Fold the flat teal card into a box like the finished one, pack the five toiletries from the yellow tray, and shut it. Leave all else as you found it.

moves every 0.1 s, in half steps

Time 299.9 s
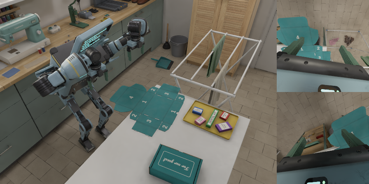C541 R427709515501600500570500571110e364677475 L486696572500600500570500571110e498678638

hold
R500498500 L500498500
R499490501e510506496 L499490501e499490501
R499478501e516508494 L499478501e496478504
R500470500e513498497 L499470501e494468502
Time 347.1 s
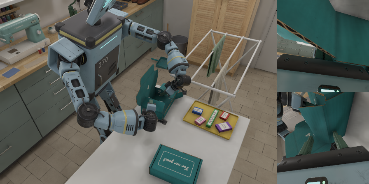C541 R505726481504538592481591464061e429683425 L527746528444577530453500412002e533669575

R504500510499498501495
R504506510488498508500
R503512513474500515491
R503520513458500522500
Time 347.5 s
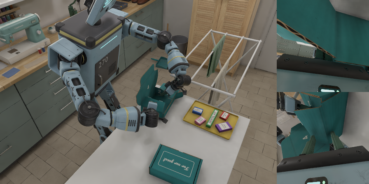C541 R506727481500551586473583451047e431680425 L527746528444577529453499412002e533668576

R505522514446498529492e549436507
R503524513440498532500e563430519
R505522514437500532494
R503522513439500530500
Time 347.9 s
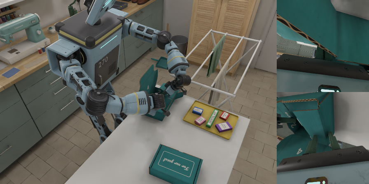C541 R506731482484582555458545421035e443665428 L527746529444577530453500412002e533668576

R503522513444500531500
R504526510451500530500
R501528510460498530500
R498528507476498527500
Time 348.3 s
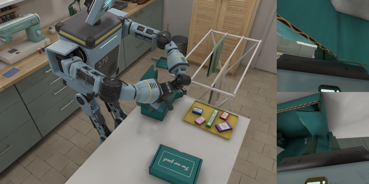C541 R506733483463589526453506412036e458658441 L527746529444577530454500411002e533668576

R494534502490500525492
R490542498500500524500
R486548494504500523483
R485552492506500522500
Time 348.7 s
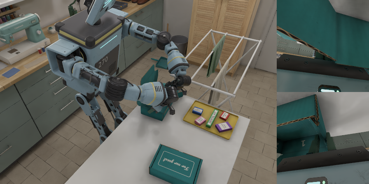C541 R505737481449581528452500412020e463663448 L527746529443576530453500412002e532669575

R489536499509500519492 L500504497
R490530498508500515500
R493532501505500509494
R496532501501500504500
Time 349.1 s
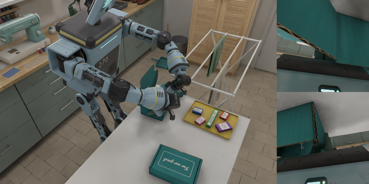C541 R504741480441574532452500412011e466670453 L527746529443577530454500411002e533669575

R497532503
R497530503
R497528503
R497526503
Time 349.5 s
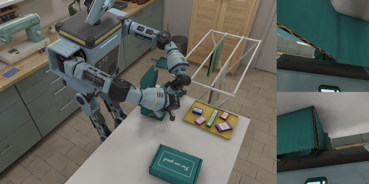C541 R504743480442575531453500412011e466672455 L527746529443577530454500411002e532669575

R497526503501500501495
R497524503503500503495
R497524505504502504495
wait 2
R497526505
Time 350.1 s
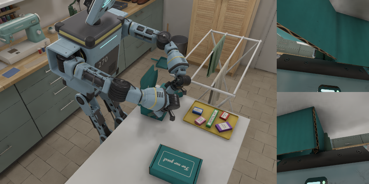C541 R504743480442576530454500411008e466672455 L527746529443577530454500411002e532669575

R497528505504502504510
R497530505
R496530504
R493528504
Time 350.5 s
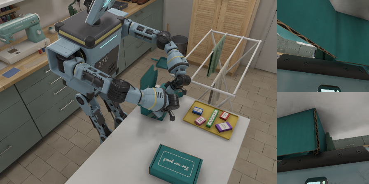C541 R505744480445578531452502412018e466672454 L527746529444577530454500411002e533669576

R491528502
hold
hold
R490526501502498514497
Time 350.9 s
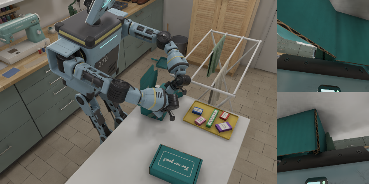C541 R505745480446578531452502412018e465671453 L527746529444577529454500411002e533669576

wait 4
R489528502
R489530502
R490532501
R490534501
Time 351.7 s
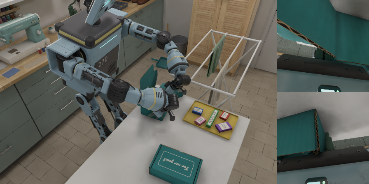C541 R505745480446578531452502412016e465671454 L527746529444578529454500411002e533669576

hold
R489534502
hold
hold
R486510502
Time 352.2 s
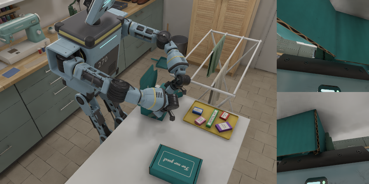C541 R505745480447579531452502412016e465671453 L527746529444578529454500411002e533669576

R484488503505496517497
R484486503
R490496504502498509496
R494508502502500506500
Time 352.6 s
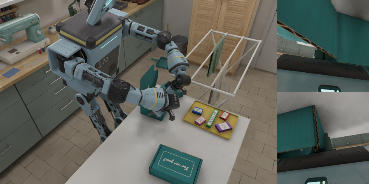C541 R504743480442576531453500412010e465671453 L527746529444577530453500412002e533669576

R496516504
R497520503
R497522503
R497522503
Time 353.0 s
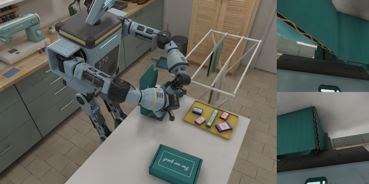C541 R504744480442576531453500412011e466672454 L527746529445578529453500412002e533668576

R497522503501500504495
R497522503501500504495
R496522504501500504495
R496522504504500504495
hold
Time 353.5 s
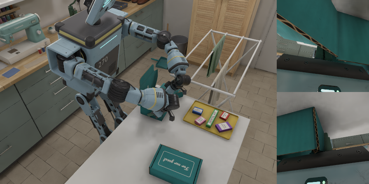C541 R504744480443576531453500412009e465672454 L527746529445578530453500412002e533668576

R496524504
R496526504502500506510
R496528504
R496526504
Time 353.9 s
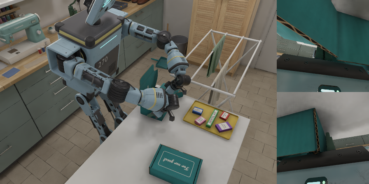C541 R504744480444577531452501412019e465672454 L527746529444578530453500412002e533668576

R494526502
R493528504
hold
R491526502
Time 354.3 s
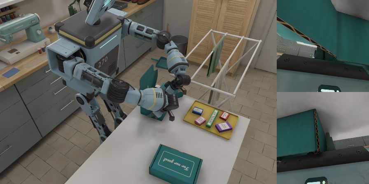C541 R504745480446578531452501412019e465672453 L527746529444578529453500411002e533668576

R491524502503498513497
hold
hold
hold
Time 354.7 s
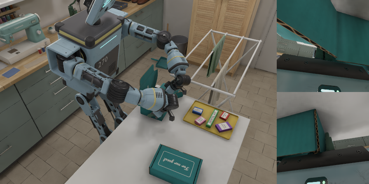C541 R505745480446578531452501412016e465671453 L527746529444578530453500412002e533669576

hold
R490526504
R490530504
R490532504
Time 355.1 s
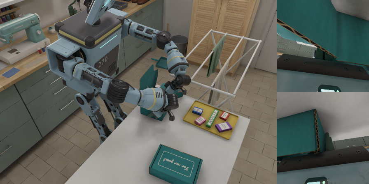C541 R505745480447579531452501412016e465671453 L527746529444578529454500411002e533669576

R489534502
R489534502
hold
hold
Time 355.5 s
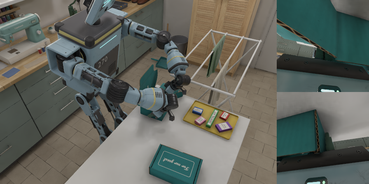C541 R505745480448580530452502412016e465671452 L527746529444578529454500411002e533669576

hold
hold
hold
R487518503 L501504499
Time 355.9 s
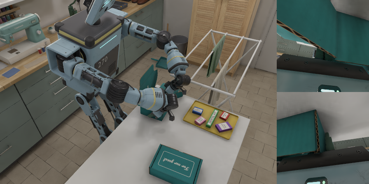C541 R505745480448580530452502412016e465671452 L527746529444578529454500411002e533669576

R487506503 L503502500
R487496503
R490492504
R491494502
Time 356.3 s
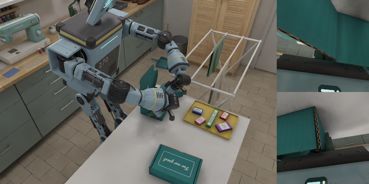C541 R504743481443576531452500412016e465671452 L527746529444578529454500411002e533668577

hold
hold
R497504500503498503484
L497504500
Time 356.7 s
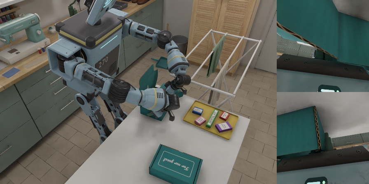C541 R504743480441575532453500412010e465672454 L527746529444578529454500411002e533668577

hold
R498504504499500501500
R496504501 L497502497
R488504492 L489502488
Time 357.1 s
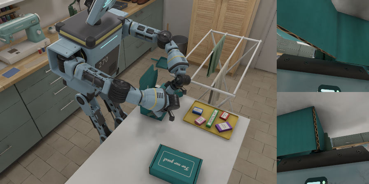C541 R503743480441574532452500412009e465672454 L527746529444578529454500411002e533668577

R479504479 L479502476
R469504468 L469502466
R466504461 L466502458
R462504457e471488459 L462502454
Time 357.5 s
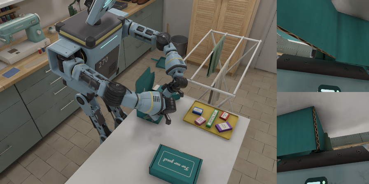C541 R497743473441575532452500412009e461670446 L520746521444578530453500412002e531669572

R459504454e470486457 L459502451
R459504454 L456502451
R457504455 L458502452
R460504458 L462500454
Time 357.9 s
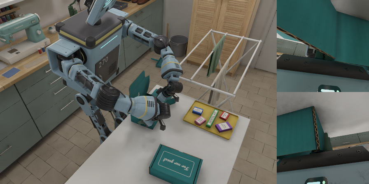C541 R488743463441574531453500412009e453667437 L511746512444578530453500412002e526670564

R464504460 L466500458
R472504469 L471502464
R479504476 L479502473
R487504488 L487502485
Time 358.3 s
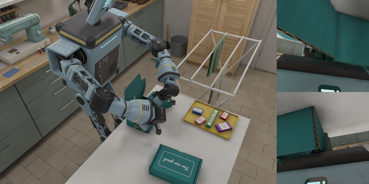C541 R482743457441574531453500412009e448666432 L506746505444578530453500412002e522672557

hold
hold
hold
R501512501 L501500499500500500522
R501518501 L501494499499500499524
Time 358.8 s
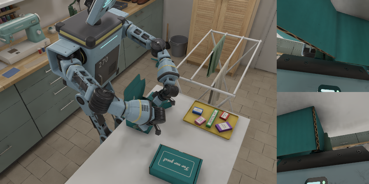C541 R482743456441574531453499412009e447666431 L505746505444578529453500412010e521672557

R500524503 L507472499494502490500e519460512
R500530503 L517448495490502480496
L532430491483502469500
R499532501 L544426483478502460484
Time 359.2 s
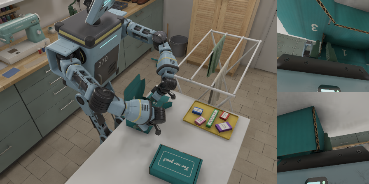C541 R482743456441574531453499412009e448666432 L508736504457587524452500412021e526659561

L567434473477502456500
L587450463480500456490
L611468453485500459500
L618482449491502463500
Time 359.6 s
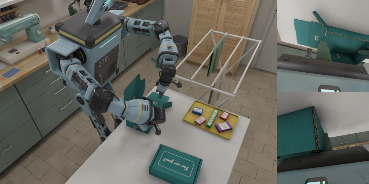C541 R482743456441575531453499412009e447666432 L525725497487599510452502412000e527645563

L590494463499502474500
L551506479504500486500
L522530491507500496500
L510554499510500499500
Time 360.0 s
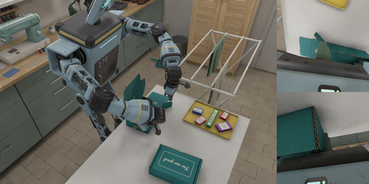C541 R482743456441575531453499412009e447666432 L538726492499599511452509413000e523648557

L506572500513500502500
L503578500513500502500
L503568503510500505500
L502550509504500507500
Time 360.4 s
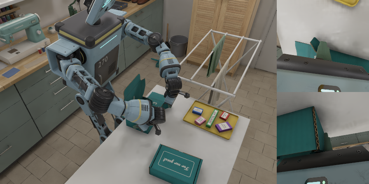C541 R482743456441575531453499412009e447666431 L538741493497598520451516414000e518661550

L498530525498498515500
L492518542490498522500
L479508548482498522500
L463502543475496520500
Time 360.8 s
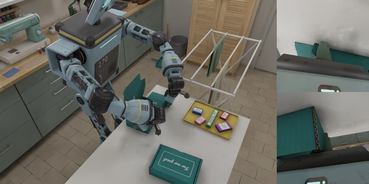C541 R482743456441575531453499412009e447666431 L535746501484598513451504413000e526661561

L450498528470496511500e551470594
L443498514469496501500
L438498493474498489500
L442496474479498479500
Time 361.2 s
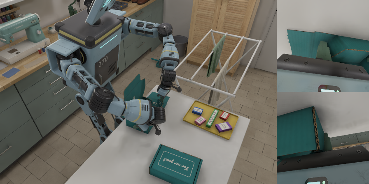C541 R482743456441575531453499412009e447666431 L523745505484598491453484413000e534655577

L450494456490498474500
L462492442502498475500
L482494438508500479500
L502496442512500487500
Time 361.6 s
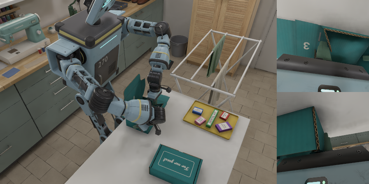C541 R482743456441575531453499412009e447666432 L514743494502599488451491413000e528649564

R500530503 L511496455512498492500
L512498471
L509498486503500497500
L504496499501500501500
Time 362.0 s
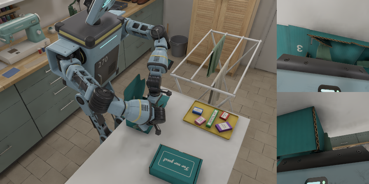C541 R482743456441575531453499412009e447666431 L516742488506600494452498412000e524650557

L499482520501500504500
L493468541502500509500
L497452545504500510500
L506442540504500507511
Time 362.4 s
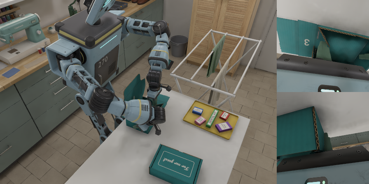C541 R482743456441575531453499412009e447666431 L514735495501600495452496412000e528645563

L512454538502502506500
L515474541501502504533e517472544
L517490544498500504500e517480546
L520496547497500505539
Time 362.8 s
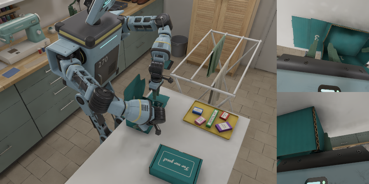C541 R482743456441575531453499412009e447666432 L516728504498600495451495413039e532638573

L524500554
L526508560501500501529
L526520562
L523536559503500500507
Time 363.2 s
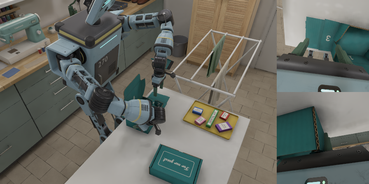C541 R482743456441575531453499412009e447666432 L521729517497600494451494413082e536637585

L516566545
L507590526501500499500e506542495
L501580510e504540483
L500550500e503538492
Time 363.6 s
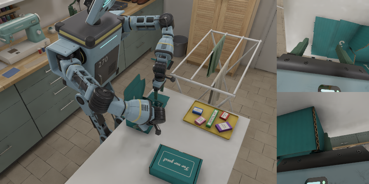C541 R482743456441575531453499412009e447666431 L522745524498600495451495413085e537645587

L503528497e503534503
L506518498e502526506
Le500516503
hold
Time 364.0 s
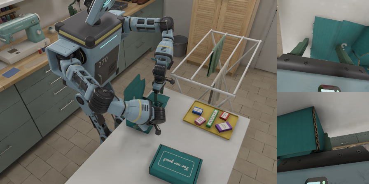C541 R482743456441575531453499412009e447666432 L522748524498600496451496413085e538650588

hold
hold
L499506487
L494504478
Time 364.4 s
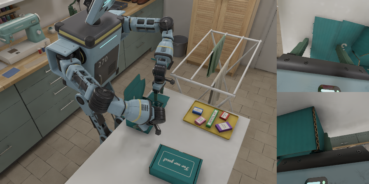C541 R482743456441575531453499412009e447666432 L522748524499600497452497413086e537650587

L494502476
L498500486
L502496493499500501500
L502492493
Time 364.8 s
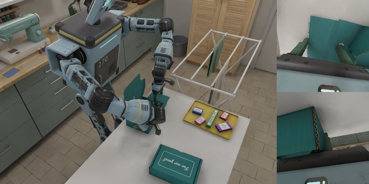C541 R482743456441575531453499412009e447666432 L521748522498600497452496413086e537650585

L501488492
L501484492
L498480489
L497476484
